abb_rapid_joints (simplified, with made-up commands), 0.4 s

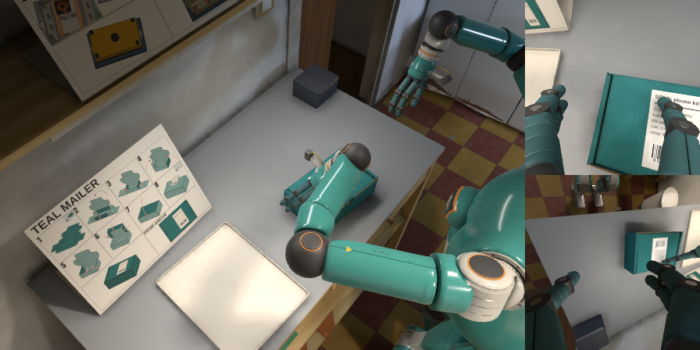R joints 74 73 -30 109 109 -96 -27, 434 -208 1067, 1 37 -93, 10 92 37, 94, tips 0 -56 146, 12 55 147, -12 55 147. L joints 95 54 -76 115 -121 89 -9, 527 137 943, 49 15 -86, 2 -99 -16, 126, tips 0 74 145, 12 -73 147, -12 -73 147. Torso joints 456. Base. Camera 120 775 2008, 40 -46 -80, -76 -64 -1
T_ROB_R: MoveAbsJ [74.3,73.1,-29.9,109.4,109.0,-96.3,-27.1], v10, fine, tool0;
T_ROB_R: g_MoveTo 94.4;
T_ROB_R: Set_thumb [0.0,-56.1,145.9];
T_ROB_R: Set_index [11.5,55.3,146.8];
T_ROB_R: Set_middle [-11.5,55.4,147.0];
T_ROB_L: MoveAbsJ [95.0,54.0,-75.9,114.7,-121.3,89.3,-8.7], v10, fine, tool0;
T_ROB_L: g_MoveTo 126.1;
T_ROB_L: Set_thumb [0.0,74.3,145.2];
T_ROB_L: Set_index [11.5,-73.3,146.6];
T_ROB_L: Set_middle [-11.5,-73.2,146.7];
Set_torso [455.9];
Set_base [0.0,0.0,0.0];

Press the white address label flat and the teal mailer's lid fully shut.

T_ROB_R: MoveAbsJ [74.3,73.1,-29.9,109.5,109.0,-96.3,-27.0], v10, fine, tool0;
T_ROB_R: g_MoveTo 94.9;
T_ROB_R: Set_thumb [0.0,-56.4,145.9];
T_ROB_R: Set_index [11.5,55.9,146.9];
T_ROB_R: Set_middle [-11.5,55.8,147.0];
T_ROB_L: MoveAbsJ [96.7,54.9,-75.3,115.4,-119.1,91.6,-9.8], v50, fine, tool0;
T_ROB_L: Set_thumb [0.0,74.3,145.9];
T_ROB_L: Set_index [11.5,-73.3,146.2];
